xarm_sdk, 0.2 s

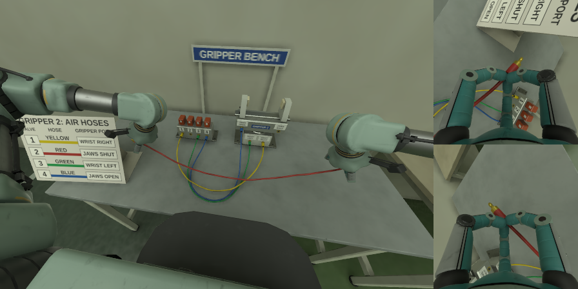R 441 -368 209, 23 -53 -82, -33 75 -58, 2, tips 0 -8 130, 9 2 134, -9 2 135. L 446 370 205, 20 53 -82, 29 77 57, 2, tips 0 9 130, 9 -2 134, -9 -1 134. Base. Camera 104 19 612, 68 10 -73, 15 -99 0
right.set_servo_cartesian([441.2, -367.6, 208.7, -144.7, 0.0, -156.3])
right.set_gripper_position(12)
right.move_thumb(0.0, -8.1, 130.1)
right.move_index(9.2, 2.3, 134.5)
right.move_middle(-9.2, 1.7, 134.8)
left.set_servo_cartesian([446.2, 370.4, 205.2, 145.6, -0.1, 159.7])
left.set_gripper_position(12)
left.move_thumb(0.0, 9.1, 130.2)
left.move_index(8.7, -1.6, 134.3)
left.move_middle(-9.0, -1.4, 134.2)
base.move(0.0, 0.0, 0.0)

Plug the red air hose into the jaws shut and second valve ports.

right.set_servo_cartesian([441.3, -368.9, 208.2, -144.9, 0.1, -156.3])
right.set_gripper_position(0)
right.move_thumb(0.0, -6.2, 129.3)
right.move_index(-3.7, -1.9, 125.1)
right.move_middle(4.3, -2.4, 125.2)
left.set_servo_cartesian([446.3, 369.0, 205.7, 145.5, -0.1, 159.7])
left.set_gripper_position(0)
left.move_thumb(0.0, 6.9, 128.8)
left.move_index(-4.3, 2.4, 125.2)
left.move_middle(3.9, 1.7, 125.9)
base.move(-1.9, 10.8, 0.6)
